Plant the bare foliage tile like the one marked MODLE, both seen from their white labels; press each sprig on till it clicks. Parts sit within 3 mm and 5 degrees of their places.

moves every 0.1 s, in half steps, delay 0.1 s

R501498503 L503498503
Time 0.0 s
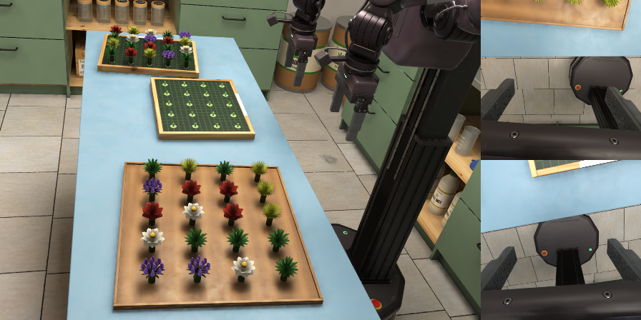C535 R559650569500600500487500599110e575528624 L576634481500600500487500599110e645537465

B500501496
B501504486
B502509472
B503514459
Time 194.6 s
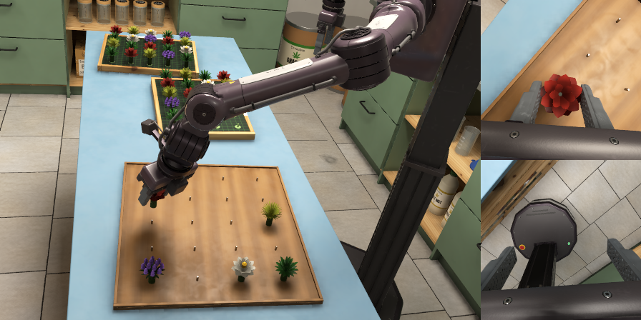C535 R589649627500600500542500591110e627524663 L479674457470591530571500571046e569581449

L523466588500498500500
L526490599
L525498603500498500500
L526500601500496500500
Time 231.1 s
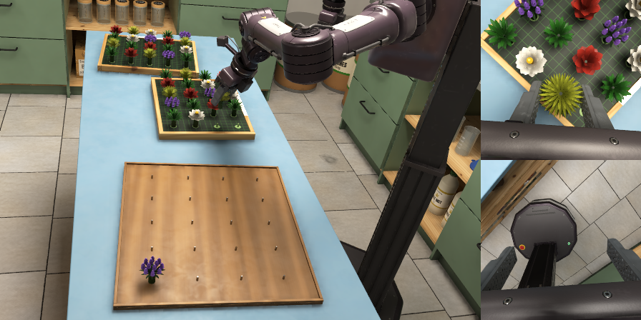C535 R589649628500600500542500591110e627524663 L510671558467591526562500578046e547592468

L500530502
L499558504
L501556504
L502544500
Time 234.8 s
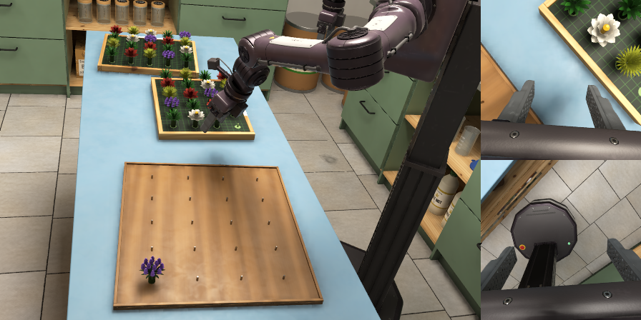C535 R589649627500600500542500591110e627524663 L505674523464591523554500584063e570581449

L487498393500490500500
L487498393500490500500
L489500393500490500500e542482486
L489498393500490502500
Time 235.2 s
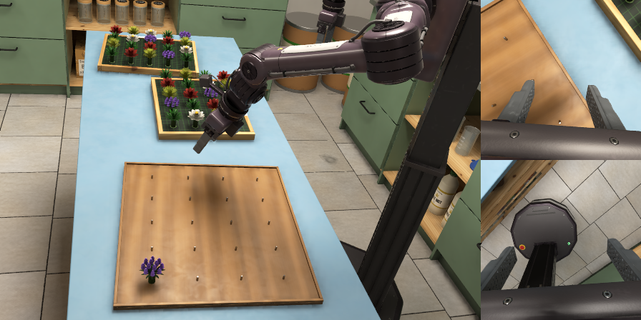C535 R589649627500600500542500591110e627524663 L502674499463591520547500588063e581575445

L487498393500490502500
L489500393498490500500
L489498395498490500500
L489498393500490500500
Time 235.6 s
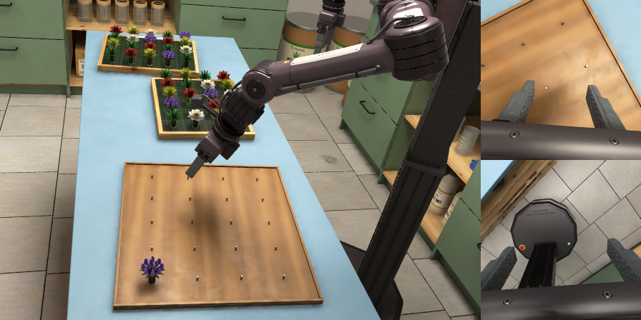C535 R589649627500600500542500591110e627524663 L499674475461591517540500591063e587571444

L489498393500490500500
L487498393500488500500
L489498393500488500500e496510499
L489498395500490500500
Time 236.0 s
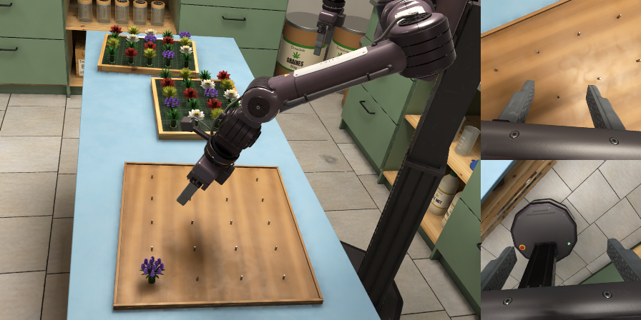C535 R589649627500600500542500591110e627524663 L495674450460591514533500595063e588571443

L487498395500490502500
L489504395498490502500
L489508397498490500500
L491512410500490500500
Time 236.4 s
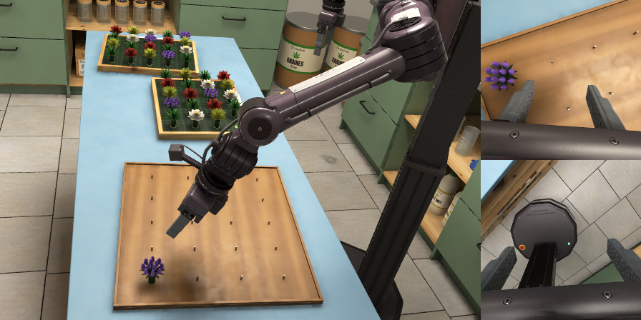C535 R589649627500600500542500591110e627524663 L492675426459591511526500597063e582574445

L493512424500490500500
L496508445498490502500
L499504465498490502500
L502500484
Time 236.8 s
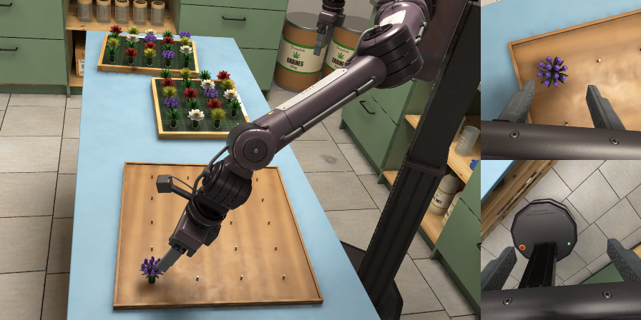C535 R589649627500600500542500591110e627524663 L490678411458591508518500598063e576578446

hold
L502498500500498500500
hold
hold
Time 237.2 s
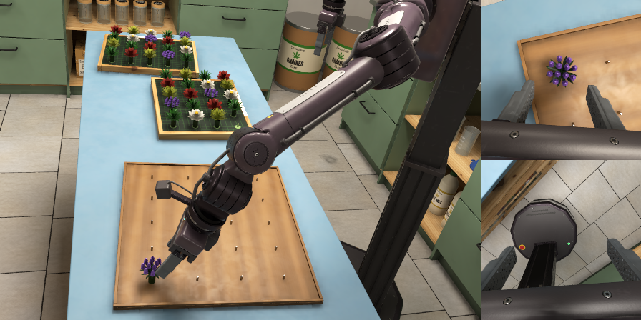C535 R589649628500600500542500591110e627524663 L490678410458591507516500599063e575579447

hold
hold
L504496503
L505496505
hold
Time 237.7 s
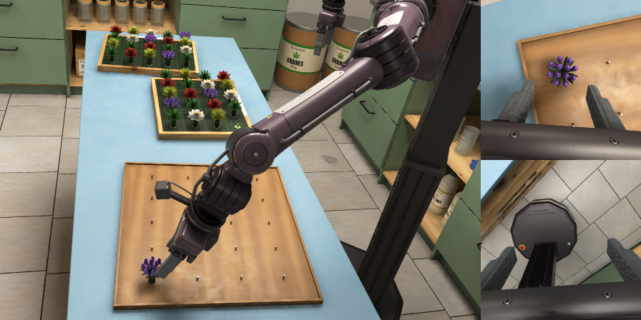C535 R589649627500600500542500591110e627524663 L490678410458591507516500599063e576578446

hold
hold
L490508503
L479522505
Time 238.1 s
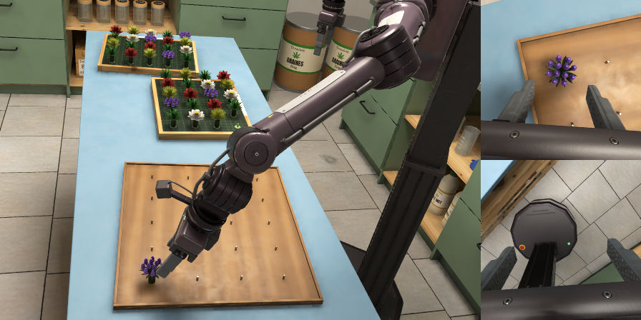C535 R589649627500600500542500591110e627524663 L489679410458591507516500599063e574579447

L473538506
L473544506
L481536505
L493522503
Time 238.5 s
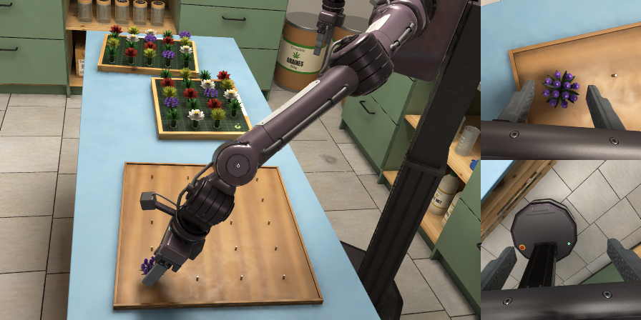C535 R589649627500600500542500591110e627524663 L483688411459591507516499599063e566587451

L502508500
hold
hold
L502496502498500500470
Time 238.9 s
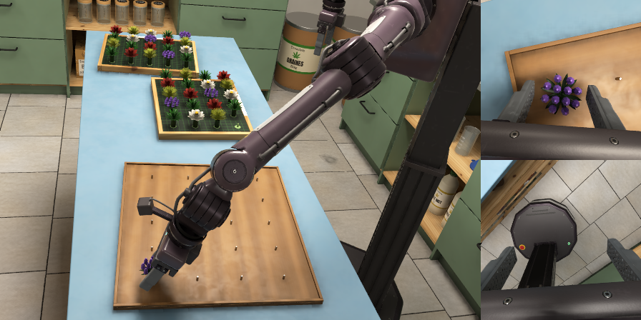C535 R589649627500600500542500591110e627524663 L483690411458591507516500599063e565588452

L502498502
hold
hold
hold
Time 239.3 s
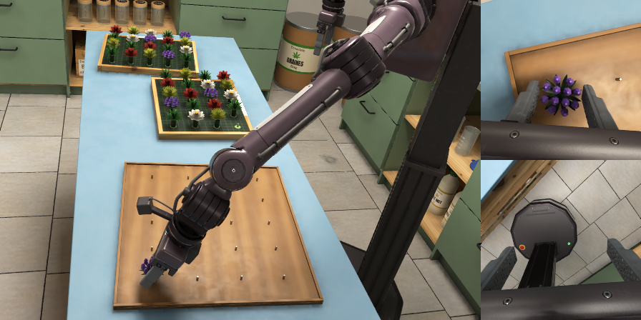C535 R589649627500600500542500591110e627524663 L483690411459591506516500599046e565588452

hold
hold
hold
L504480501
L504460503
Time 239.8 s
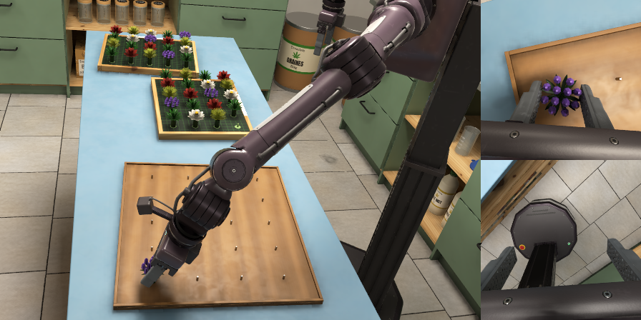C535 R589649627500600500542500591110e627524663 L483689411459591506516501599046e565587452

L505434507
L508418515
L516426545502504500500
L523446578502508500500
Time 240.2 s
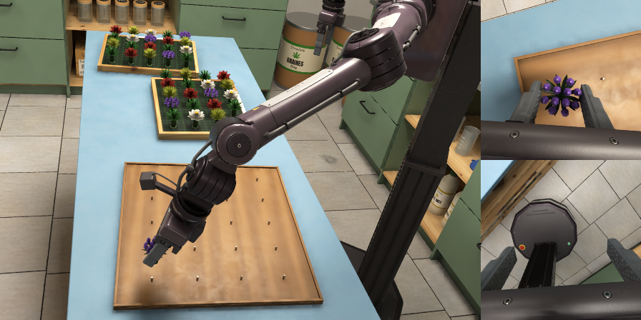C535 R589649627500600500542500591110e627524663 L484674416458591507517500599046e575579447

L528470595500510500500
L531488604500510500500e544488488
L531498608502510500500e538492491
L531500606502510500500e529494494
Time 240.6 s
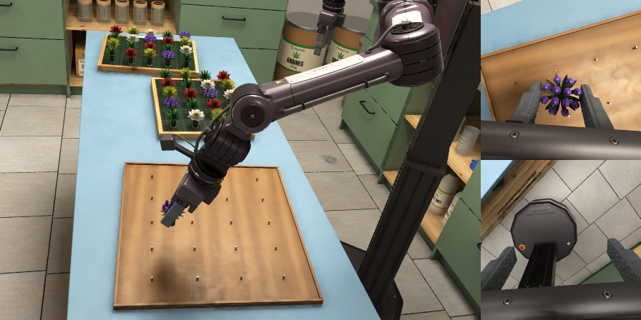C535 R589649628500600500542500591110e627525663 L490670438459591510524501597046e587574443

L531500604500510500500
L531498604500510500500
L533498604502510500500
L531498606502510500500
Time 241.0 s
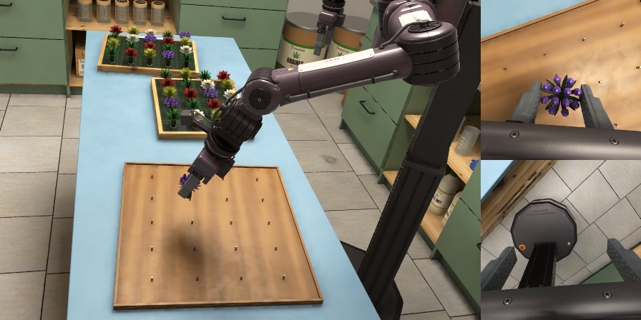C535 R589649627500600500542500591110e627525663 L497670461460591513531500595046e592573442

L531498604500510500500
L531498604500510500500
L531498604500510500500e488512500
L533500604500510500500
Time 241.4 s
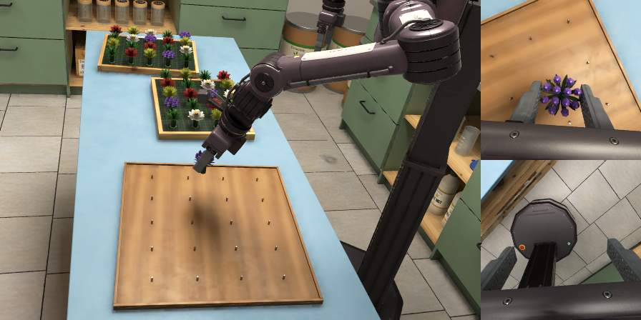C535 R589649628500600500542500591110e627524663 L504670485461591516538501592046e591573443

L531500604500510500500
L531500604502510498500
L531498604502510498500
L533498604500510500500
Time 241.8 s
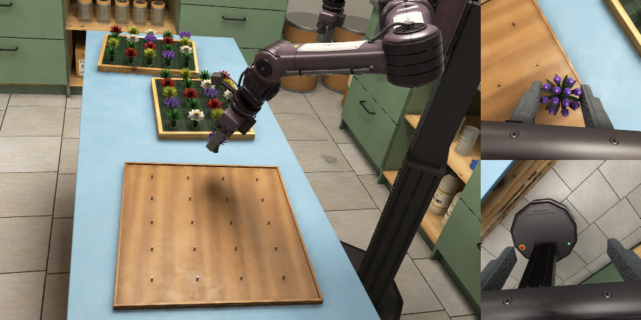C535 R589649628500600500542500591110e627524663 L510670508463591519545500589046e583576444

L533498604500510500500
L531498604500508500500
L531498604500508500500
L533498604500510500500
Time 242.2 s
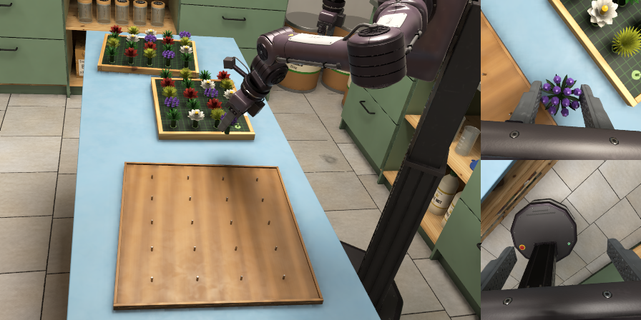C535 R589649628500600500542500591110e627524663 L517670531464591522551500586046e568582450

L533498604500510500500
L532500602500510500500e415532568
L527498591500510502500
L523498576500508502500
